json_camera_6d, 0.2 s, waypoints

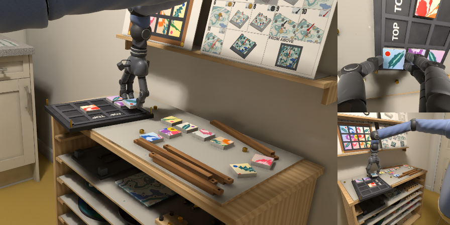R -136 -50 1386, -14 90 41, -59 -40 70, 53, tips 0 -38 176, 15 37 178, -15 37 178. Base. Camera 493, 7 -94 -33
{"arm": {"position": [-0.136, -0.050, 1.386], "rotation": [-0.796, 0.142, -0.589, -0.589, -0.404, 0.699], "gripper": 0.053, "thumb": [0.000, -0.038, 0.176], "index": [0.015, 0.037, 0.178], "middle": [-0.015, 0.037, 0.178]}, "base": [0.000, 0.000, 0.000]}

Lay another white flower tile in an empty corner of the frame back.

{"arm": {"position": [-0.137, -0.051, 1.387], "rotation": [-0.806, 0.138, -0.576, -0.575, -0.413, 0.706], "gripper": 0.038, "thumb": [0.000, -0.026, 0.173], "index": [0.015, 0.027, 0.176], "middle": [-0.015, 0.027, 0.176]}, "base": [0.000, 0.000, 0.000]}
